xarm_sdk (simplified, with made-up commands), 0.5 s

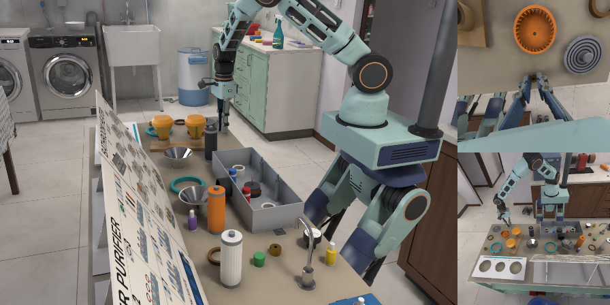R 328 -415 843, 0 -1 -100, 15 -99 1, 16. Base. Camera 754 910 1361, -29 -86 -41, -95 31 2
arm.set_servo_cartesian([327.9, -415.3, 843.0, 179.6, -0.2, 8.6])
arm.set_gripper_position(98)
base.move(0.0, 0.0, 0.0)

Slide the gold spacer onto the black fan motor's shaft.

arm.set_servo_cartesian([330.2, -397.3, 910.2, 179.6, -0.2, 8.6])
arm.set_gripper_position(60)
base.move(-0.1, 0.1, 0.0)
